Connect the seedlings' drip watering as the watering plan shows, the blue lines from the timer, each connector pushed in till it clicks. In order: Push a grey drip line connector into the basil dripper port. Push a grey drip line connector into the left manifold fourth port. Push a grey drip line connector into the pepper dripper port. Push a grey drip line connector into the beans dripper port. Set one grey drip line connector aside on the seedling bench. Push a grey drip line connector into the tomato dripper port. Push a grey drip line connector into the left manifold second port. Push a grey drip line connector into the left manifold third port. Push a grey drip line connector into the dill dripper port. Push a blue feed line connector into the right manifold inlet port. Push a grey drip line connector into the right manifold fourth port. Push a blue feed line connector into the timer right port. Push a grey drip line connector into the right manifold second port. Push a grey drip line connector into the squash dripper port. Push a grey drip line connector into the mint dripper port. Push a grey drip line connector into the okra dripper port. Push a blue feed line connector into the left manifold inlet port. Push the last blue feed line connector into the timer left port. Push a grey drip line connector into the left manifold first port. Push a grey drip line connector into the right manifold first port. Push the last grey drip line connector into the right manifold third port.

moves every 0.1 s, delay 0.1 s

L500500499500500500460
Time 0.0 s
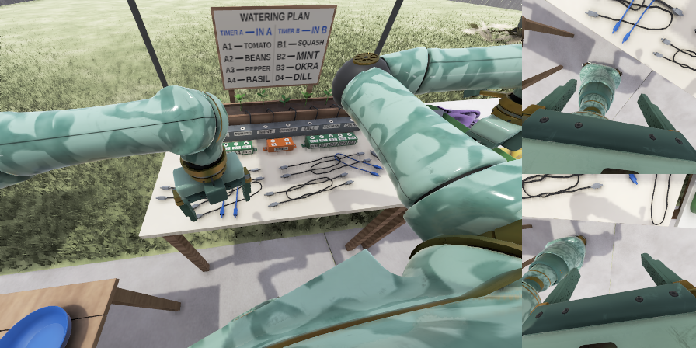C549 R615576322500600500591500542110e546533333 L479585299500600500591500541110e410531275 E476550

L492500499501501500460
R500499499 L480499500502501501460
L466499500504502502460
L455500500505504503500
L445501500506505503500e458510469
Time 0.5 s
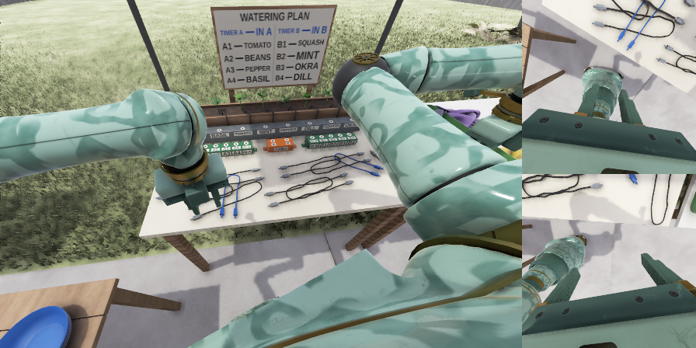C549 R615576322500600500591500542110e546533333 L469585299499600504592500538034e404531272 E476550

L438501500506505503500e456514462
L434502500507505503500e457516456
L434502500507505503500e459516451
L434503500507505503500e465517449
L434503500507505503500e471517447
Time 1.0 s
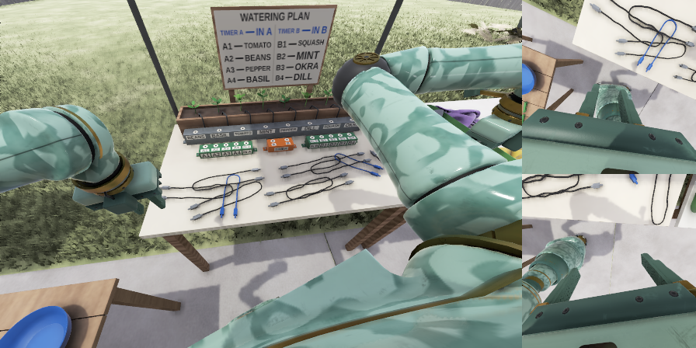C549 R615576322500600500591500542110e546533333 L437586300496598517596499530034e382538251 E476550

L433503500508505503500
L434504500508505503500
L434505500508505503500
L434504501508505502500
L434504501508505502500
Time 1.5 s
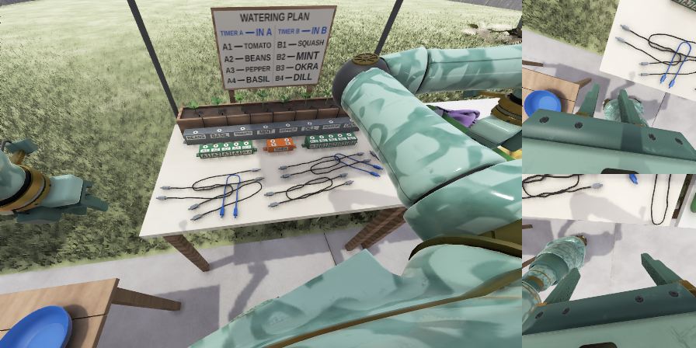C549 R615577322500600500591500542110e546533333 L402589301494595531598500520034e370546223 E476550

L434505500508505502500
L436506500508505502500
L439506501508505502500
L445505501507504501500
L454504500506503501500
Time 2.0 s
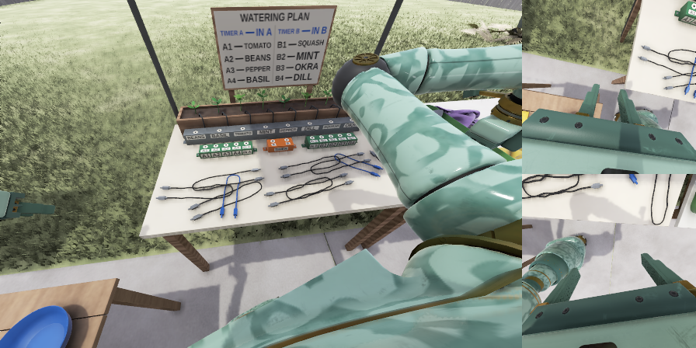C549 R615576322500600500591500542110e546533333 L369592301495590544599500511034e368548205 E476550

L465503500505503501500
L474502501
L485502501502501500500
hold
hold
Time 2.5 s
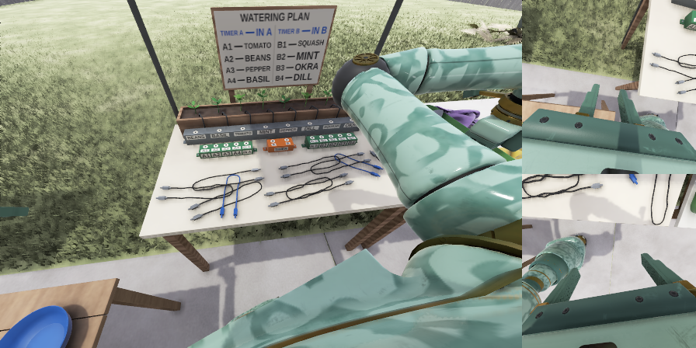C549 R615576322500600500591500542110e546533333 L354593302497587550600500507034e368548203 E476550

hold
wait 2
R502499499500500499500
R505498499499499497500
R509496498497498495500
R513493497496497492500
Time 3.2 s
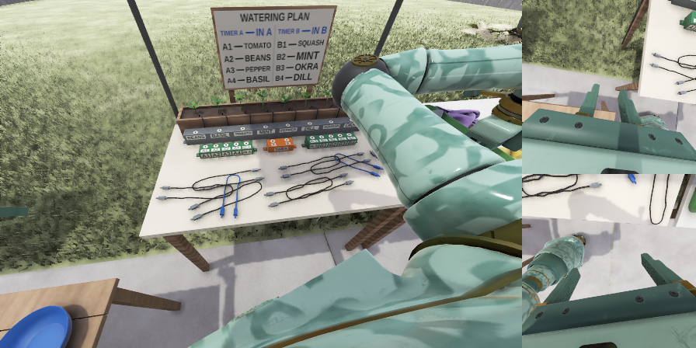C549 R616576322502600499591498542110e546534333 L354593302496587550600500507034e368548203 E476550

R517489496495497489500
R520485496493496487500
R522481497491494484500
R524477498490493481500e502529499
R525472501488492478500e503533497
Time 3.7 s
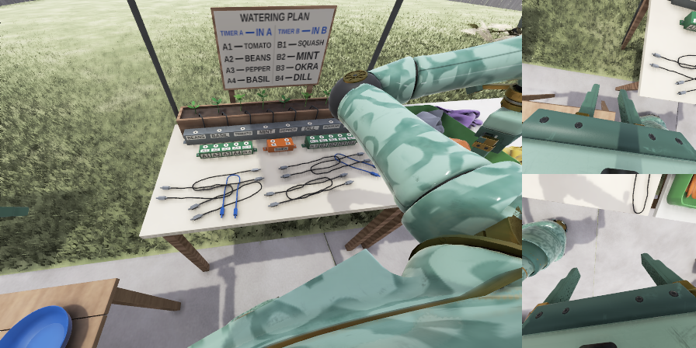C549 R625570320523597489586485549110e546541333 L354593302496587550600500507034e368548203 E476550

R524467504486490476500e504535495
R521462509484489475500e504536493
R516458515482487473500e505539491
R509455523480485471500e505541488
R501454532478483469500e507544485
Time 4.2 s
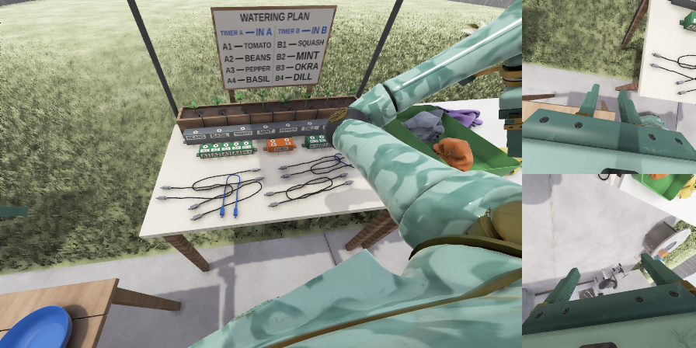C549 R636552324564573475564468570110e548558330 L354593302496587550600500507034e368548203 E476550

R491456541476482467500e509546481
R480462550473481466500e510547477
R466471560471479466500e512547472
R451484568469477466500e515546468
R435498575466474464500e518545463
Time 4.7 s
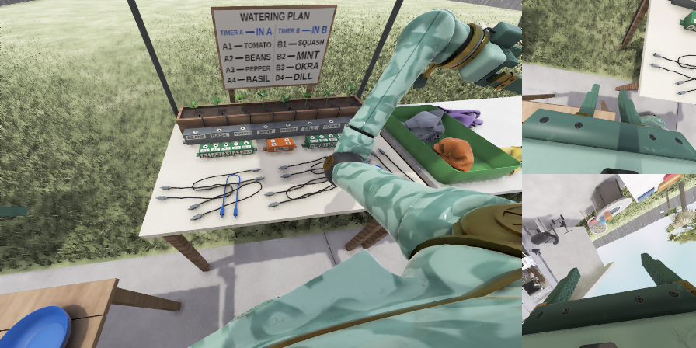C549 R629531346598514483519482596110e552581320 L354593302496587550600500507034e368548202 E476550

R421508575466474462500e520538464
R408508572469475459500e522526472
R396502565474476455500e524513483
R384499559477476449500
R374506553478476443500
